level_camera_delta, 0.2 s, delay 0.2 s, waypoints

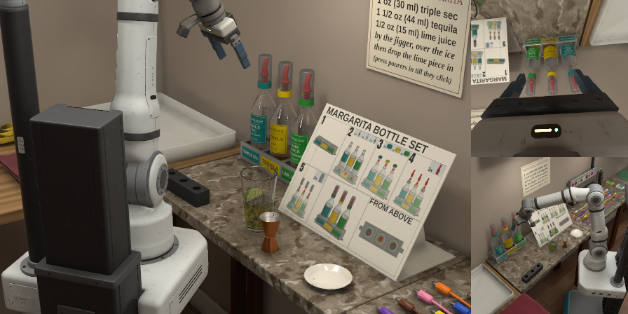R -8 500 1876, 38 89 26, -56 0 83, 100. Base. Camera 865, 0 38 92, 100 0 0

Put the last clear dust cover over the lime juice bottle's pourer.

R496500499501500500500 B500500500
